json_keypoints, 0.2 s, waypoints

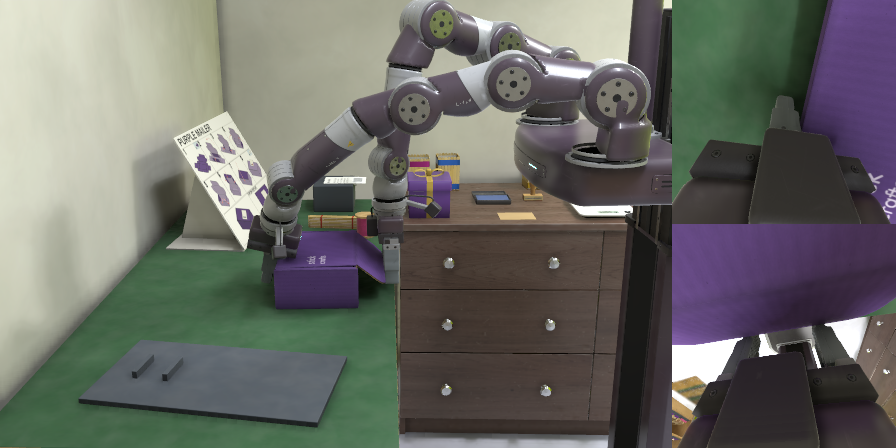R 409 -14 27, -2 -1 -100, -1 -100 1, 70. L 655 24 37, 22 -34 -91, -97 1 -24, 0. Base. Camera 495 1422 561, 2 -96 -29, -100 -1 -2
{"right": {"points": [410.8, -13.3, 146.5, 409.5, 30.4, 26.2, 408.6, -59.1, 26.9]}, "left": {"points": [628.5, 65.1, 147.0, 645.5, 24.1, 35.0, 664.9, 23.8, 39.9]}, "base": [0.0, 0.0, 0.000]}

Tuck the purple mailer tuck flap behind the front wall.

{"right": {"points": [405.3, -13.5, 159.7, 404.2, 30.5, 39.4, 403.5, -59.0, 40.0]}, "left": {"points": [619.2, 64.2, 169.2, 637.5, 22.6, 57.7, 656.8, 22.4, 62.7]}, "base": [-0.1, -0.2, 0.000]}
